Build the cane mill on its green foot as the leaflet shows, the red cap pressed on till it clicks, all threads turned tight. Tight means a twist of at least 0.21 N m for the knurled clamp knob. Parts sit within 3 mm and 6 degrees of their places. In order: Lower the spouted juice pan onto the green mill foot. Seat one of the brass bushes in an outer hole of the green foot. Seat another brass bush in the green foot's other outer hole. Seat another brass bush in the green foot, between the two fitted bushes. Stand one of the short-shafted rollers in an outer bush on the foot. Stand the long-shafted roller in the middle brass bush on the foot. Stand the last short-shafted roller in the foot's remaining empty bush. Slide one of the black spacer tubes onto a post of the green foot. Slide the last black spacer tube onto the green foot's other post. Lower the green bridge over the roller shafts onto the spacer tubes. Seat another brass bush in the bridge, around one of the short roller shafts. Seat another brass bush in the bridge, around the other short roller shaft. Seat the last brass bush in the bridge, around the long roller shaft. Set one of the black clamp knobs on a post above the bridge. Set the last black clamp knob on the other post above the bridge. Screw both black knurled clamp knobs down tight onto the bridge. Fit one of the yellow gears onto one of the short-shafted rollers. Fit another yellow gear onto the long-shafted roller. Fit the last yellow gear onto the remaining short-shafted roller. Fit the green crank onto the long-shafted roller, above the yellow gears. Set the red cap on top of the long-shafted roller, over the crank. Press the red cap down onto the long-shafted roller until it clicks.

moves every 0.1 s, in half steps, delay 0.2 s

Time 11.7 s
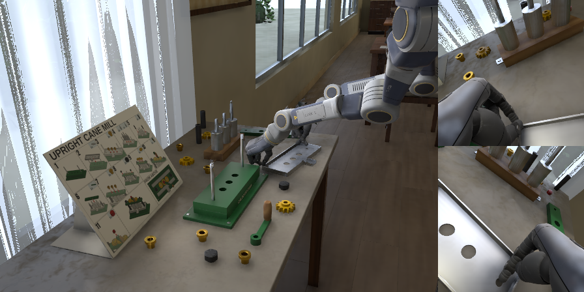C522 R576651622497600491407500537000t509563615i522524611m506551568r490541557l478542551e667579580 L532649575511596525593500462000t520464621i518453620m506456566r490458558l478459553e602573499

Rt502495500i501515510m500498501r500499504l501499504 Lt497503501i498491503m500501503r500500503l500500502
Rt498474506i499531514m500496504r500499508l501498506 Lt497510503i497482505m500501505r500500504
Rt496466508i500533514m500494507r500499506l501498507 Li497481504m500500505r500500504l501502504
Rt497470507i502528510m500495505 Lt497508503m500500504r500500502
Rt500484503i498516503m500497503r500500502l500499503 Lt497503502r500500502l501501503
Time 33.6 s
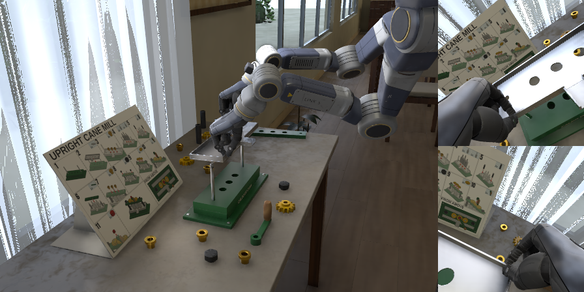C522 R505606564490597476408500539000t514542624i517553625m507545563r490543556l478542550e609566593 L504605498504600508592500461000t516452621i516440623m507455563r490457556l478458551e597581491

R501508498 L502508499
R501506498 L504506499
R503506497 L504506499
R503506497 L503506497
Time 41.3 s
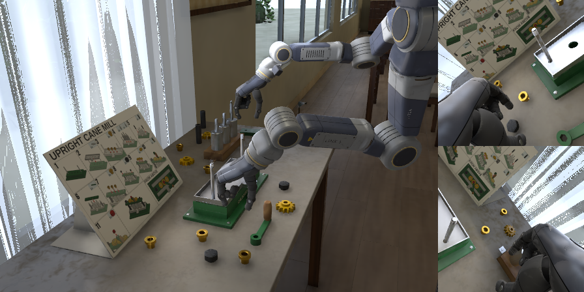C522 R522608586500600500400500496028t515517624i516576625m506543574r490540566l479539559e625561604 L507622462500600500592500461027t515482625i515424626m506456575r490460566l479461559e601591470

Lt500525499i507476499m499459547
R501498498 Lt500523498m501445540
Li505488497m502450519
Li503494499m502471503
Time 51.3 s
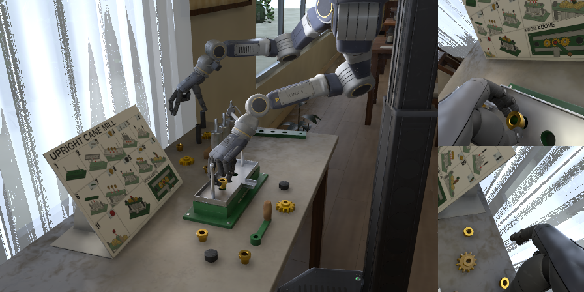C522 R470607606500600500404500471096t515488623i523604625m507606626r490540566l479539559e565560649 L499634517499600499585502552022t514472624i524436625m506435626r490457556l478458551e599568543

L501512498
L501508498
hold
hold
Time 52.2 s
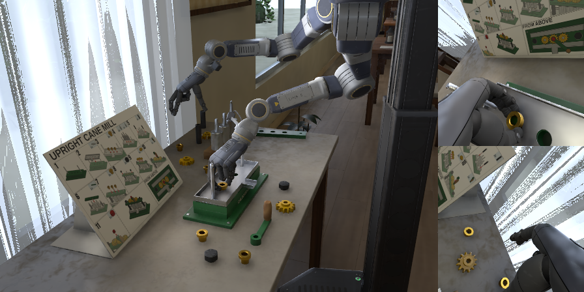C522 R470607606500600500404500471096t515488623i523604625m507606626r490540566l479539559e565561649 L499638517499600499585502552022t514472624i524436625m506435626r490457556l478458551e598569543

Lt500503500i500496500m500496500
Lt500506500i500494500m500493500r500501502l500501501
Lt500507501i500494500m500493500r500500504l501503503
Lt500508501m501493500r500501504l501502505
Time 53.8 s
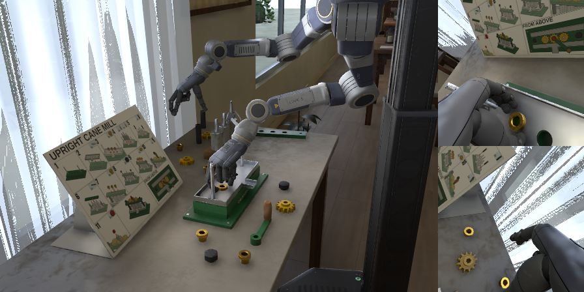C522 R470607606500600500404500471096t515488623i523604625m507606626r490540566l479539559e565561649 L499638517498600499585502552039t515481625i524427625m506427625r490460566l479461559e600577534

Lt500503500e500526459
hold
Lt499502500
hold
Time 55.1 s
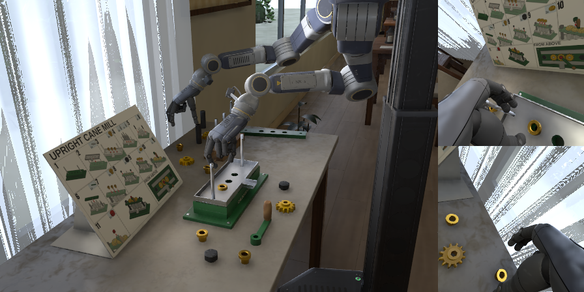C522 R463625618500600500401500485069t515505626i524590626m506587626r490540566l479539559e562565644 L499613517499600499585501552043t515482624i524424625m507424625r490460566l479461560e599568543

R478554535502512499500t500511500i500492500m500495500 L469500407502516499500
R484538525502510501500t500511500i500495500m500497500 L468522401502516499500
R493518512t500502499i500497499m500496499 L470536402500516500500
Rt501515498i499490498m500490498r500500498l500500499 L471544406500516500500
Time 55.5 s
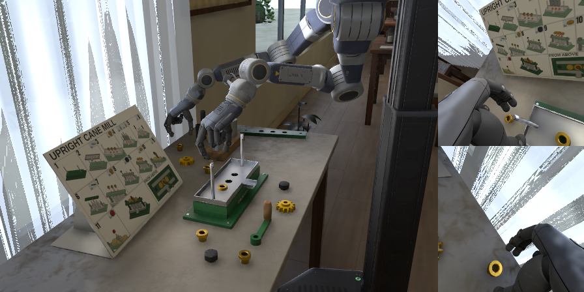C522 R457637626501600500400501495054t515510625i524579626m506579626r490540566l479539559e558566640 L494607504500600500589501545044t515483624i524424625m507424625r490460566l479461560e589573542

R504498499t500502500i500498500m500498500r499500500l500499500 L470546409500516500500
R504498499t501515498i500494499m500494499r500500498l500500499 L472542414501514502500
Rt499496501i501505501m500505501r500500501l500500501 L477536429502510501500
L484528446502508499500
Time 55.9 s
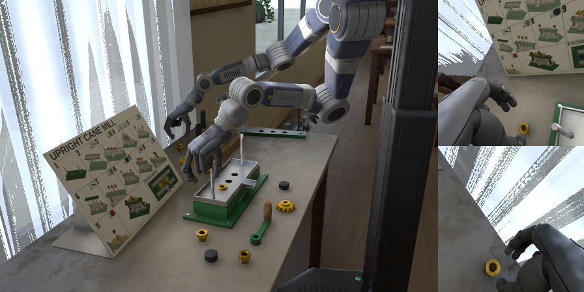C522 R456640628500600500400500498034t516522624i523571625m506571624r490540565l479539559e557567638 L487616483500600499594500534044t515483624i524424625m507424625r490460566l479460560e576584529

L492514471
Ri500502500 L500502492499502502500
hold
hold
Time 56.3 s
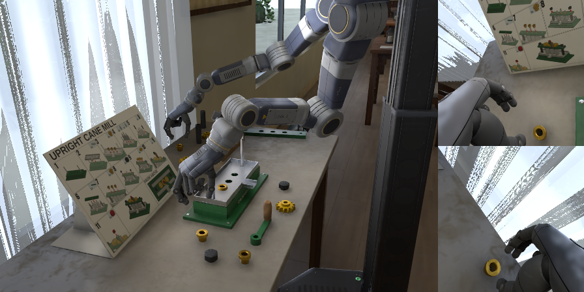C522 R456640628500600500400500497042t515518625i524575626m506576625r490540566l478539560e557567638 L483622471501600500596499528044t515483624i524424625m507424625r490460566l479460560e570589519

L502500499
hold
L502502499
L502502499
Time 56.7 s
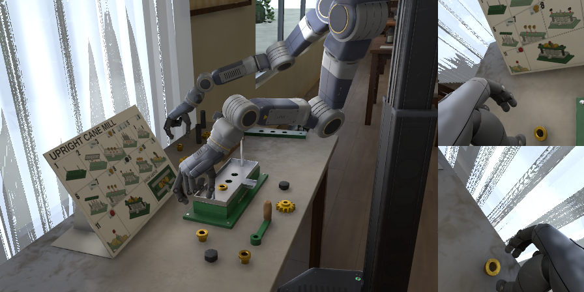C522 R456640628500600500400500498043t515518625i524576626m506576625r490540566l478539560e557567638 L483622472500600500596500528044t515483624i524424625m507424625r490460566l479460560e571589519

hold
hold
R502512491
R502526483
R502528483
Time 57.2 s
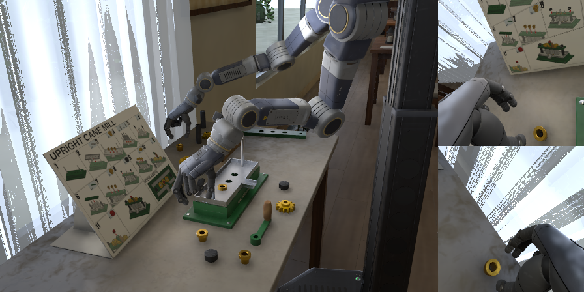C522 R456640628500600500400500497043t515518625i524576626m506576625r490540566l478539560e557567638 L483622472500600500596500528044t515483624i524424625m507424625r490460566l479460560e571589519

R501524489t500506500i500495500m500496500
R503522495t500514500i500488500m500488500
R503520497i500488500m500488500
Rt500512500i500487500m500488500
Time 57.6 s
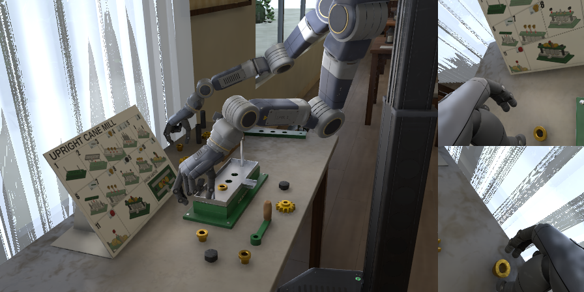C522 R456646626500600500400500498042t515519625i524575626m506576625r490540566l478539560e556569635 L483622472500600500596500528044t515483624i524424625m507424625r490460566l479460560e571589519

R502502499t501503498i499499499m500500499
Rt502511496i499497498m500498498r500500498l501500498
Rt503520493i498495497m499495496r500500497
Ri499492498m499493497l501500497
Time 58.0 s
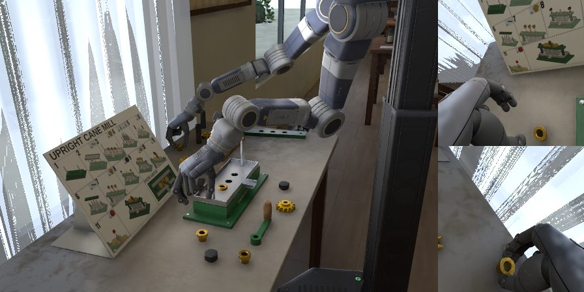C522 R456648626500600500400500497024t515527625i524565626m506566626r490540566l478539560e555569634 L483622472500600500596500528044t515483624i524424625m507424625r490460566l479460560e571589519

Rt502519494i499490497m500491497r500500497
R503494497i499489497m500491497r500500497l501500497
R505474486500498500500
R506454469500494500500t501518494r500500497l500500498e507488519
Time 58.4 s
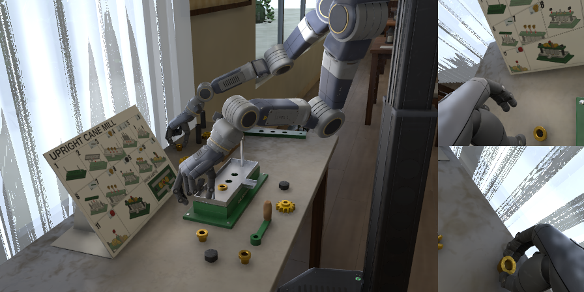C522 R456648626500600500400500497022t515530624i524566625m506567625r490540563l479539557e555569634 L483622472500600500596500528044t515483624i524424625m507424625r490460566l479460560e571589519

R513452439500486500500r500500497l500500498e506490517
R520460410500476500500
R527466398500474500500r500501497l500501498
R533468398500474500500
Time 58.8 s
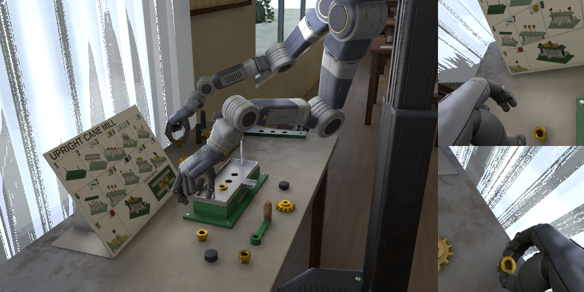C522 R458640616500600500401500490021t515530624i525566625m506566625r490540559l479539554e558569637 L483622472500600500596500528044t515483624i524424625m507424625r490460566l479460560e571589519

R540470401499474498500e504502501
R547470403499476498500i498490497r499501499l500501499e504502501
R552470406500478500500e506506498
R557470409498478501500e507508496
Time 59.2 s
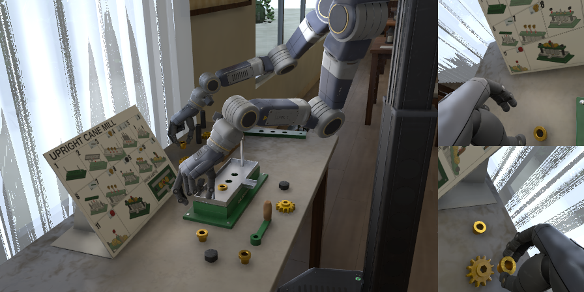C522 R464635596500600500404500472021t515530624i525566625m506566625r490541557l479540552e559570637 L483622471500600500596500528044t515483624i524424625m507424625r490460566l479460560e571589519

R562470412498478501500r500502499l500501499e507508496
R565470415500480500500e505508495
R567470416499480498500e500508492
R569472416499480498500e497508488
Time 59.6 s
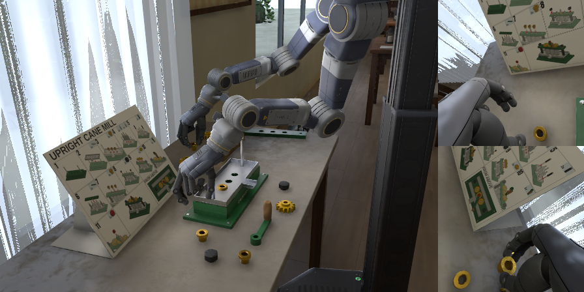C522 R476628576499600500410499457021t514530624i524566625m506566625r490542556l478541551e561572637 L483622472500600500596500528044t515483624i524424625m507424625r490460566l479460560e571589519

R572474419500480500500e496508486
R573482423500482500500e498510484
R572510427499484498500
R566534435500486500500
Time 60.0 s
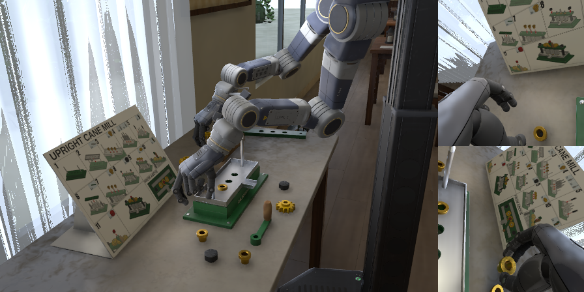C522 R493622556500600500418500442021t514530624i524566625m506566625r490543556l478542551e562574634 L483622471500600500596500528044t515483624i524424625m507424625r490460566l479460560e571589519

R549544452500490500500
R534540471500492500500
R517524487
R505508497
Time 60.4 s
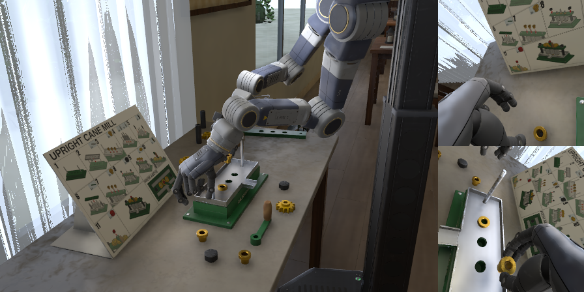C522 R505629544500600500424500435021t514530624i524566625m506566625r490543556l478542551e565580629 L483622471500600500596500528044t515483624i524424625m507424625r490460566l479460560e571589519

hold
hold
hold
hold
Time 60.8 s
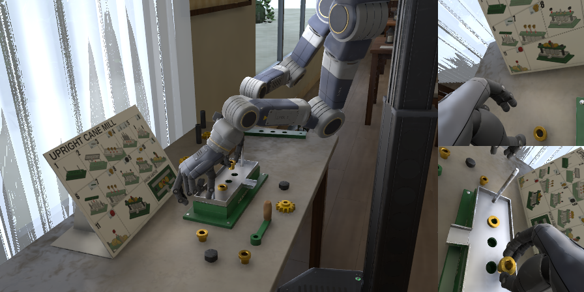C522 R507631543500600500425500434021t514530624i524566625m506566625r490543556l478542551e565580628 L483622471500600500596500528044t515483624i524424625m507424625r490460566l479460560e571589519

R502498501
R503500503
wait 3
R509504494498500501500
R515510488496500501500
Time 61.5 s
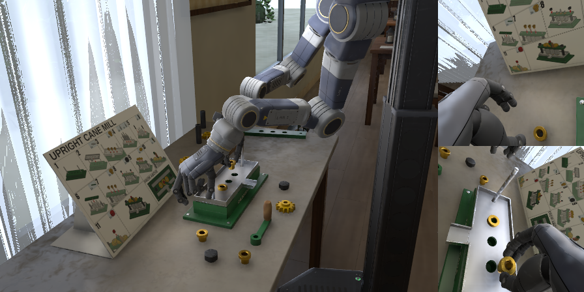C522 R507631543500600500425500434021t514530624i524566625m506566625r490543556l478542551e566580628 L483622471500600500596500528044t515483624i524424625m507424625r490460566l479460560e571589519

R516514490
R513514493499500502500
R505512497
R504514499t503517495i498489497
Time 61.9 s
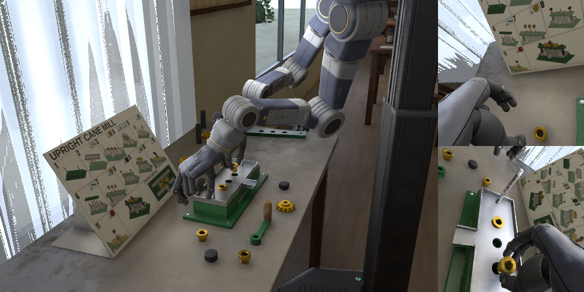C522 R509633541500600499425499434021t514530624i524566625m506566625r490543556l478542551e568581628 L483622471500600500596500528044t515483624i524424625m507424625r490460566l479460560e571589519

R502514499
R502512499
R502508499
hold
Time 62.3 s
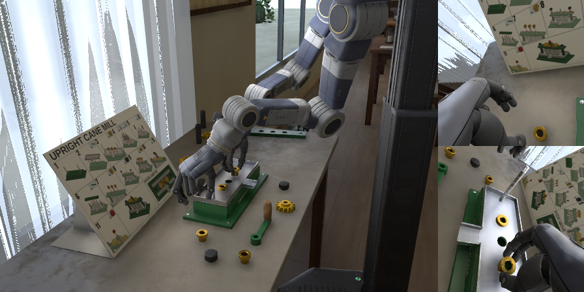C522 R509636541499600498425498434021t515529624i524566625m506566625r490543556l478542551e569583627 L483622471500600500596500528044t515483624i524424625m507424625r490460566l479460560e571589519

hold
hold
R500504500t501509498i499495499m500496499
R500508500t501500500i500499500m500499500
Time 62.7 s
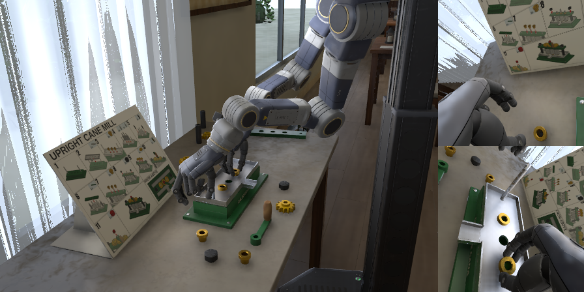C522 R509638541499600498425498434021t515529624i524566625m506566625r490543556l478542551e570583627 L483622471500600500596500528044t515483624i524424625m507424625r490460566l479460560e571589519

R502506499t500499500i500501500m500502500
Rt500497500i500503500m500503500
Rt500496500i500504500m500504500
Rt500493500i500505500m500505500r500499502l500499501
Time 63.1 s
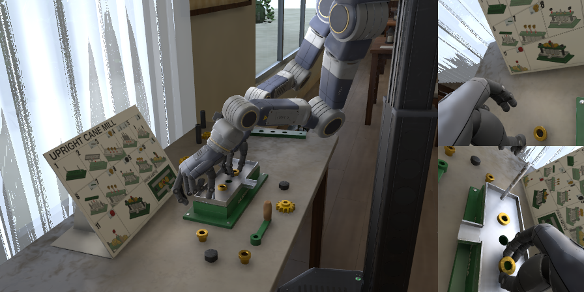C522 R509638541499600498425498434024t515528624i524567626m506568625r490543556l478542551e570583626 L483622471500600500596500528044t515483624i524424625m507424625r490460566l479460560e571589519

Rt500492501r500497503l501497503
Rt500491501m500501500r500498506l500499504
R505494503t500491501i499500500r500499504l501498504 L509502496
R505468503r500500503l501499506e490490509 L524512481500506500500
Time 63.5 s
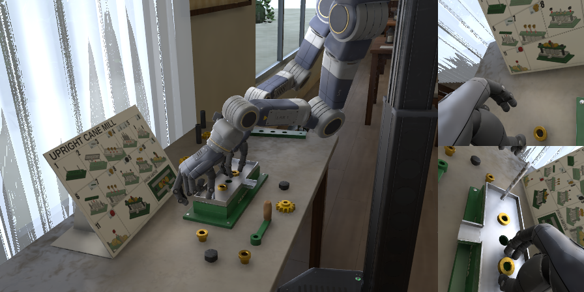C522 R509638541499600498425498434033t515525624i524573626m506573625r490540559l478540553e570583626 L483622471500600500596500528044t515483624i524424625m507424625r490460566l479460560e571589519

R502436499t500498500r500501504e481484513 L540524465500510500500
R502410499t500502500e474482511 L555532450500514500500
R502398499t500496500i500508500m500508500r500500502e468478511 L562534445502516499500
R502394501t500490500i500513500m500513500r500500502e463474508 L565536442502516499500
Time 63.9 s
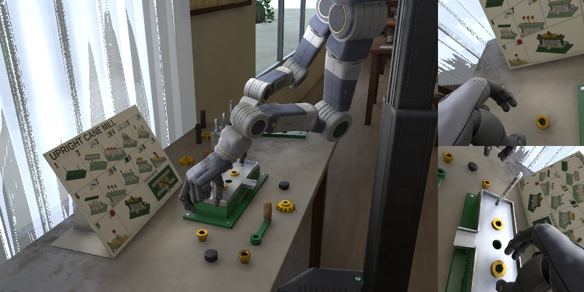C522 R509626541499600498425498434039t515518624i523572626m506572625r490541564l479539559e567580629 L491627465500600500598500521044t515483624i524424625m507424625r490460566l479460560e576591514

R505408517500506500500t500490500r500499501e474478513 L566538444500516500500
R512440553499514498500 L564538444500516500500
R518474584501522498500 L557534450500516500500e488504485
R523502595502526499500 L547526459498512501500e482502488
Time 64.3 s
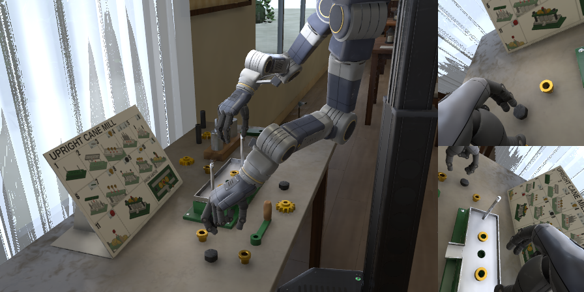C522 R510608544498600498423498437059t515510624i523584626m506584625r490541566l479539559e562577630 L503635454500600500599500511044t515483624i524424625m507424625r490460566l479460560e578592512

R523524597502526499500 L534516472498508501500e487502491
R521540596501526498500 L518508489e494502493
R520546594501526498500 Le497500497
R519548590502524499500 L500500500
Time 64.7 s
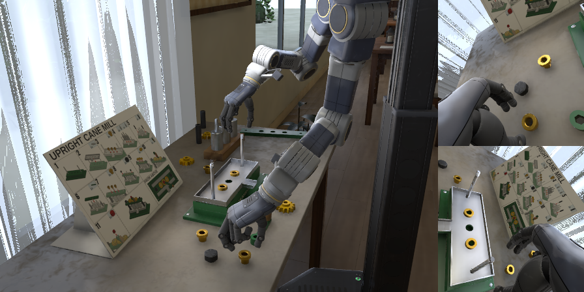C522 R514610565499600499412499452061t515509624i523585626m506585625r490540566l479539559e578577640 L512640446500600500600500503044t515483624i524424625m507424625r490460566l479460560e575593510

R517544582502522499500
R515534566501518498500
R512522545500512500500
R506510521
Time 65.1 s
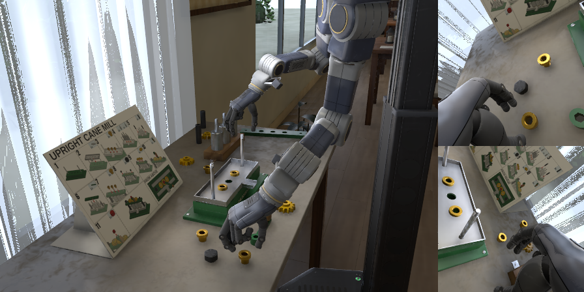C522 R518621585500600500405500470061t515509624i523585626m506585625r490540566l479539559e600572647 L512640446500600500600500503044t515483624i524424625m507424625r490460566l479460560e575593509

hold
hold
L500514508
L500526515502502499500
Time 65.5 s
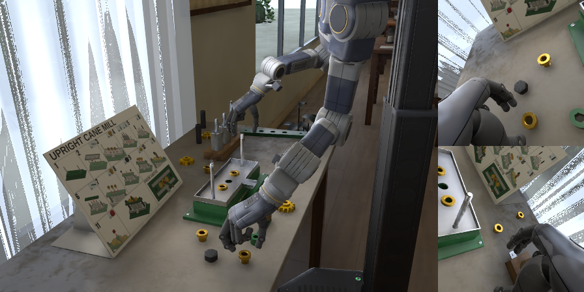C522 R519622588500600500404499472061t515509624i523585626m506585625r490540566l479539559e603571648 L512640446500600500600500503044t515483624i524424625m507424625r490460566l479460560e575593509

R502500499 L500528515
L500526508500500500500t500496500i500505500m500505500
L501524502t500488500i500512500m500512500
L502520499i500512500m500512500
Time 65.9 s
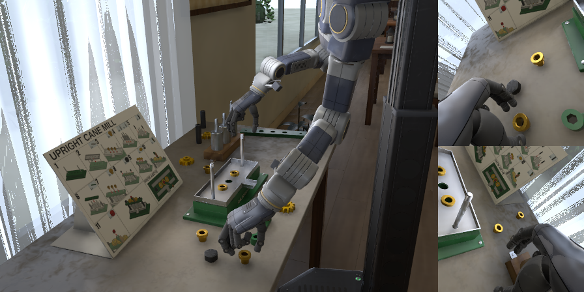C522 R519622588500600500404500472061t515509624i523585626m506585625r490540566l479539559e603571648 L511645448500600501600500502044t515483624i524424625m507424625r490460566l479460560e574592511

L502512499t500489500i500513500m500513500
Lt500503500i500503500m500506500
Lt501494498i499503498m500502498l500500499
Lt502484496i498505498m499503497r500500497l500500497
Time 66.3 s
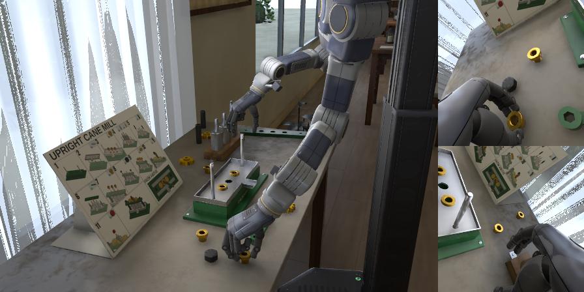C522 R519622588500600500404500472061t515509624i523585626m506585625r490540566l479539559e603571648 L511649449500600500600500502024t514475625i524436626m507436626r490460566l479460560e574592512

Lt503476493i498507497m499505496
Lt502479494i499509497m499507497r500500497
Li499512497m500509497r500500497l501500498
Lr500500497l501499498
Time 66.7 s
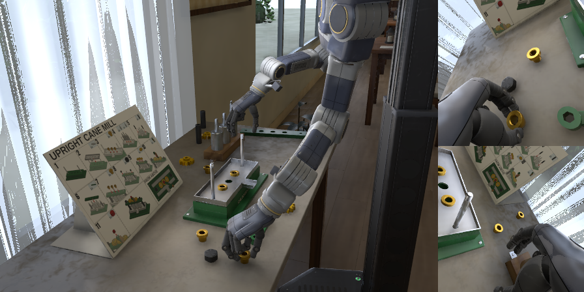C522 R519622588500600500404500472061t515509624i523585626m506585625r490540566l479539559e603571648 L511649449500600500600500502022t515472624i523434626m506436625r490460563l479460557e574592512

L501486504l501499498
L501462510500498500500r500500497l500500498
L500446531500496500500
L497440559500492500500r500499497l500500498
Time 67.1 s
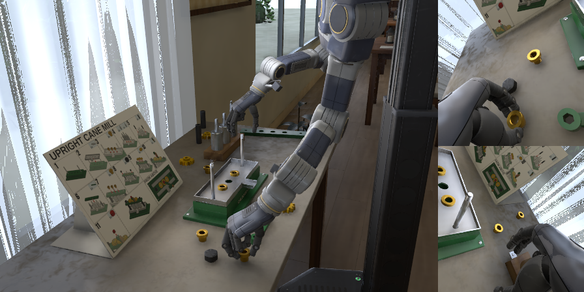C522 R519622588500600500404500472061t515509624i523585626m506585625r490540566l479539559e603571648 L511647449500600501600500502022t515472624i524435626m506436625r490460561l479460555e573592513

L496440580500490500500
L496442586500490500500
L494444586500488500500i498512496r499499498l500499498
L496444586500488500500
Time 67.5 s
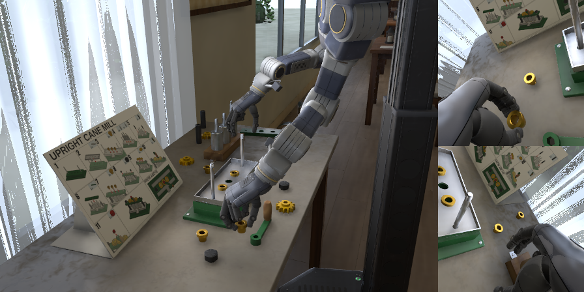C522 R519622588500600500404500472061t515509624i523585626m506585625r490540566l479539559e603571648 L510634463500600500600500508022t515472624i524435626m506436625r491459558l479460553e570585527

L496444586500490500500
L495444584500490500500r500498499
L493444584500488500500
L494444586502488499500
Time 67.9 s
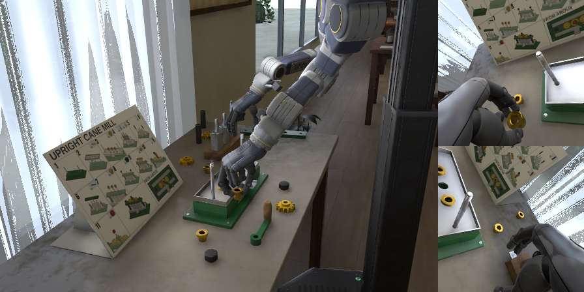C522 R519622588500600500404500472061t515509624i523585626m506585625r490540566l479539559e603571648 L509622482500600500599500517022t515473624i524435626m506436625r490458556l478459551e573568547

L494452588502488499500
L495466592500488500500
L494498588500490500500
L495542576500492500500
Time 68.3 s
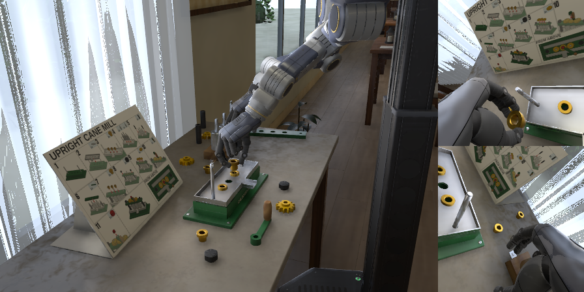C522 R519622588500600500404500472061t515509624i523585626m506585625r490540566l479539559e603571648 L507611502500600500596500527022t515473624i524435626m506436625r490457556l478459551e580542561

L496570565500492500500
L497580559500492500500
L496570549500492500500
L499554537
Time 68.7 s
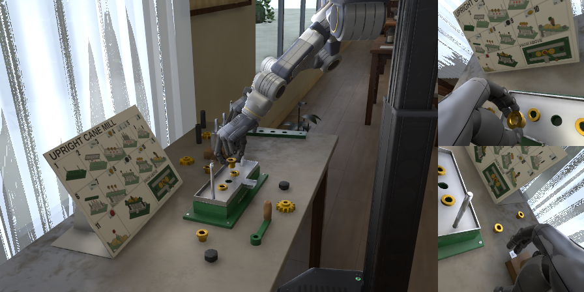C522 R519622588500600500404500472061t515509624i523585626m506585625r490540566l479539559e603571648 L506623520500600500594500534022t515473624i524435626m506436625r490457556l478459551e583528564

L502534524500498500500
L502514508
hold
hold
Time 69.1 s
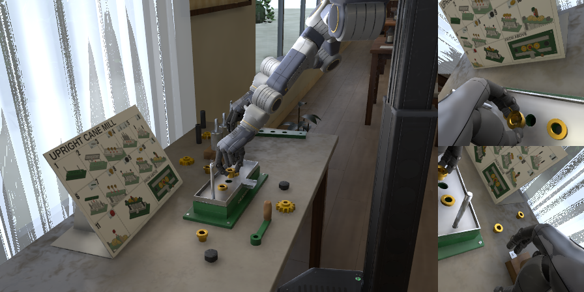C522 R519622588500600500404499472061t515509624i523585626m506585625r490540566l479539559e603571648 L505631526500600500593500536022t515473624i524435626m506436625r490457556l478459551e580528564

hold
hold
hold
L501498496
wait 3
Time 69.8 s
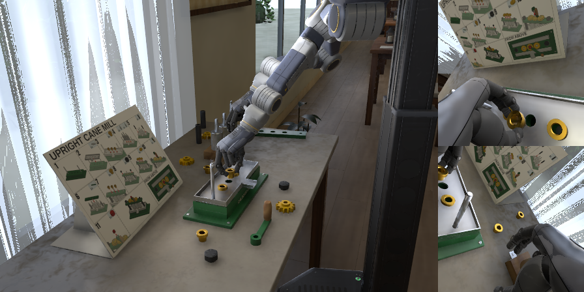C522 R519622588500600500404500472061t515509624i523585626m506585625r490540566l479539559e603571648 L505631526500600500593500536022t515473624i524435626m506436625r490457556l478459551e579529564

L499506504503500503500
L497514511503500505500
L497516511503500503500
L497514505
L501514502
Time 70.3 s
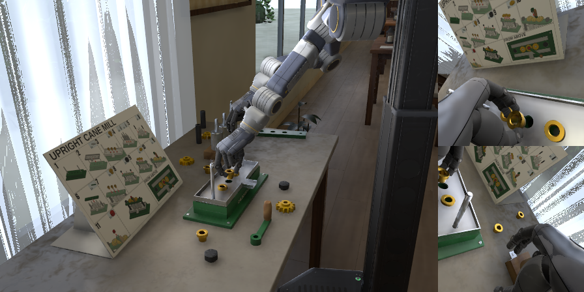C522 R519622588500600500404500472061t515509624i523585626m506585625r490540566l479539559e603571648 L504633527498600501593501536022t515473624i524435626m506436625r490457556l478459551e581532563

L502514499
L501514498501500502500
L501512498
hold
